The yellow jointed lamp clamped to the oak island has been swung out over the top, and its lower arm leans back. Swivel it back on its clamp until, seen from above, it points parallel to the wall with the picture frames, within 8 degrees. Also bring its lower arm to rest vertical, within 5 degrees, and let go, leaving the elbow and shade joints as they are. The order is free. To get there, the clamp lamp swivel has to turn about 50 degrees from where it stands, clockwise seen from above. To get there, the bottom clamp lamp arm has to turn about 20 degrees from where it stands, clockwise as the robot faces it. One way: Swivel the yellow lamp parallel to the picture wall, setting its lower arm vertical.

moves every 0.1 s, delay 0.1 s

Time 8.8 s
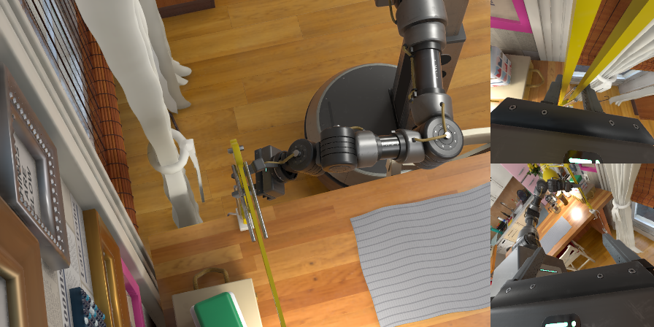C565 R513868603500551414409536521110e484859710 L474934440422562497495498600036e587906454

hold
hold
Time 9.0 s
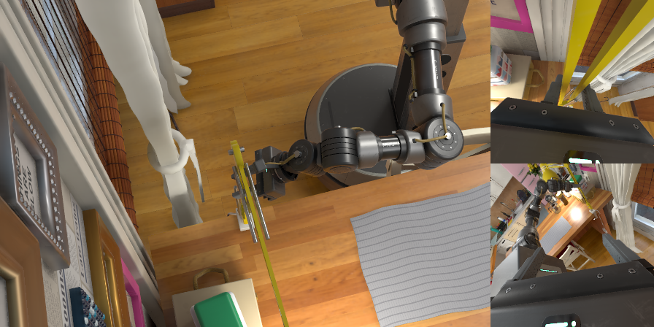C565 R513868603500551414409536521110e484859709 L474934440421562496494498600036e588907454

L507494502500502501540
L508494502500502501540
L510493501500501501540
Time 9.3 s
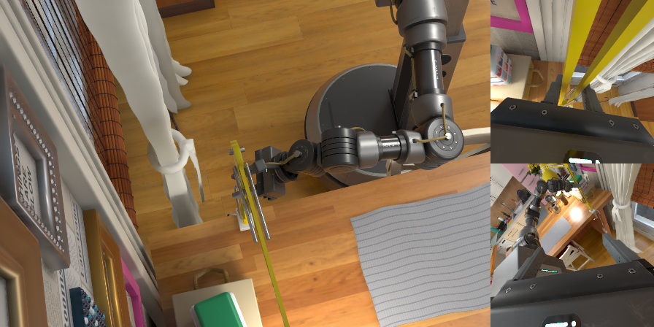C565 R513868603500551414409536521110e484859709 L474934440421562497494498600036e588907454

L514491501500501501540
L518492501500499500540
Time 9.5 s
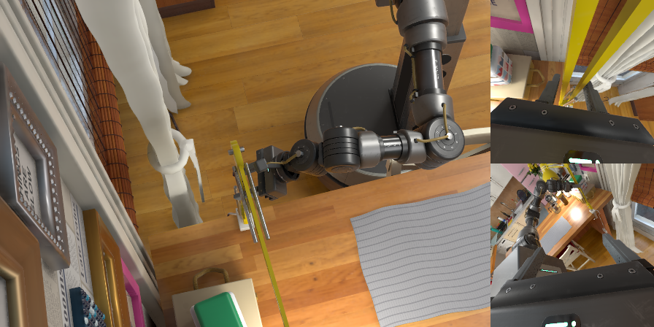C565 R514867603500551414409536521110e484859709 L476932440421561497494498600053e588908454

R499500500 L521490502500497500540
L527486503500495500528e514515504
